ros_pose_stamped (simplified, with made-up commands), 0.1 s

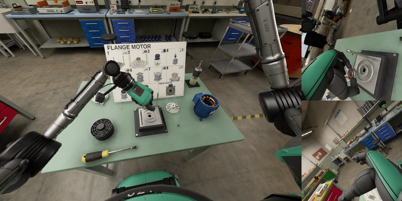R 570 -116 519, 9 99 -8, 99 -8 11, 96, tips 15 -12 123, 21 106 124, 4 106 125, -13 107 122, -28 104 102. L 419 -43 114, 22 -20 -96, 65 76 -1, 15, tips 17 -25 107, 18 -67 108, 6 -44 66, -10 -42 58, -21 -41 53. Base. Head -9 42. Camera 134 -14 495, 64 -12 -76, -16 -99 2
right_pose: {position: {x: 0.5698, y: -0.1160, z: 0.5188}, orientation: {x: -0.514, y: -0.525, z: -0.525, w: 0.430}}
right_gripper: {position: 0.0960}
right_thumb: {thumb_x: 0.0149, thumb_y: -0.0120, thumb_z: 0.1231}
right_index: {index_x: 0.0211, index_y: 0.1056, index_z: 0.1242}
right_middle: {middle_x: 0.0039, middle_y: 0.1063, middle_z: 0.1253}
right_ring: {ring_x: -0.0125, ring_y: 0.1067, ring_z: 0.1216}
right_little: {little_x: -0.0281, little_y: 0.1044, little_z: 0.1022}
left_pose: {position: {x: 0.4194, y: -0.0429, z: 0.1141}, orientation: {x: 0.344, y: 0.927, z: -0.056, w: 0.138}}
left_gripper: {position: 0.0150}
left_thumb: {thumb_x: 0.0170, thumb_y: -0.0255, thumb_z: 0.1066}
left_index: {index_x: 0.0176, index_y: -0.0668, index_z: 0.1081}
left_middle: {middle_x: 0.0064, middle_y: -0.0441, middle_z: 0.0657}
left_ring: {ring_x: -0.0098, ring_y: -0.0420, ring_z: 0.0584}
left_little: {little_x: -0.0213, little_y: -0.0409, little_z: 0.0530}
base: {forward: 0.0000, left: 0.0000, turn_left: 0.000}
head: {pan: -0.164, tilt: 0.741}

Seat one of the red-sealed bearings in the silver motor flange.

right_pose: {position: {x: 0.5697, y: -0.1157, z: 0.5190}, orientation: {x: -0.514, y: -0.525, z: -0.525, w: 0.430}}
left_pose: {position: {x: 0.4125, y: -0.0613, z: 0.0878}, orientation: {x: 0.376, y: 0.914, z: -0.060, w: 0.140}}
left_gripper: {position: 0.0000}
left_thumb: {thumb_x: 0.0170, thumb_y: -0.0285, thumb_z: 0.1057}
left_index: {index_x: 0.0185, index_y: -0.0608, index_z: 0.1061}
left_middle: {middle_x: 0.0064, middle_y: -0.0441, middle_z: 0.0647}
left_ring: {ring_x: -0.0098, ring_y: -0.0420, ring_z: 0.0573}
left_little: {little_x: -0.0213, little_y: -0.0409, little_z: 0.0520}
